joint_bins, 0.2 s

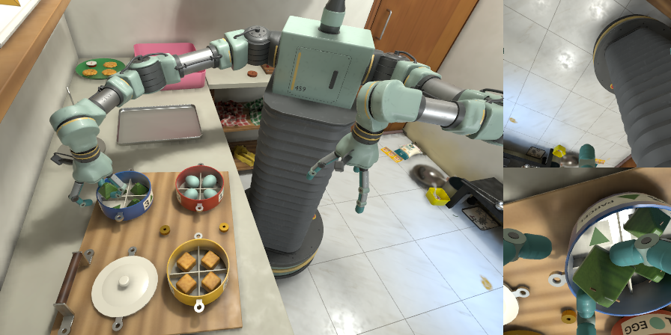R joints 74 53 -69 57 -139 112 -11, 560 -511 96, -1 0 -100, -92 40 0, 50, tips 0 -40 137, 26 14 133, -26 14 134. L joints 101 32 -88 112 -116 114 -47, 438 114 238, 0 0 -100, 0 -100 0, 142, tips 0 82 147, 71 -41 147, -71 -41 147. Torso joints 365. Base. Camera 976 -52 732, -72 -10 -69, -23 97 10

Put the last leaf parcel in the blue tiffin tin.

118 125 131 123 131 116 131 63 128 128 128 128 128 128 128 128 128 128 128 128 128 128 128 128 255 128 128 128 128 128 128 128 128 128 128 128 128 128
